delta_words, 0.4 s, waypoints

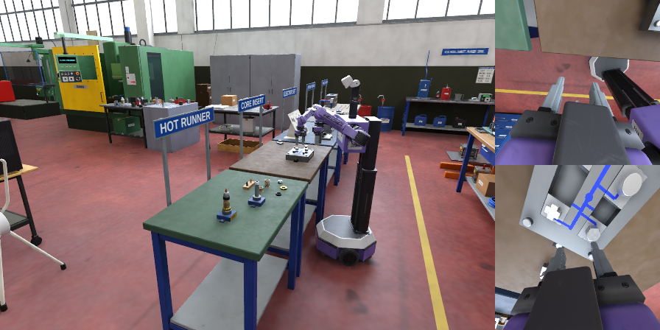R 466 661 2524, -1 100 -1, -95 -1 -31, 50. L 511 532 2055, 0 100 0, 51 0 86, 50. Base. Camera 763, 0 32 95, 100 0 0

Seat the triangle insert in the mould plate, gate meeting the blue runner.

R right 74 down 7 away 120 ccw 46 L right 0 tipaway 0 B500500500
